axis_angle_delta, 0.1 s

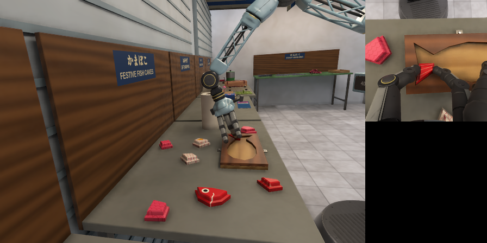R 671 -162 794, -39 13 -91, 30 95 1, 29, tips 0 -26 176, 30 126 155, 0 26 179, -30 126 155. Base. Camera 908 826 1127, 1 -97 -26, -100 0 -7

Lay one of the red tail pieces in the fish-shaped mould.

position: 0.0 0.0 0.0; gripper: 1.5; thumb: 0.0 -0.2 -0.1; index: 0.0 0.0 0.0; middle: 0.0 -0.8 -0.2; ring: 0.0 0.0 0.0
base: 0.0 0.0 0.0
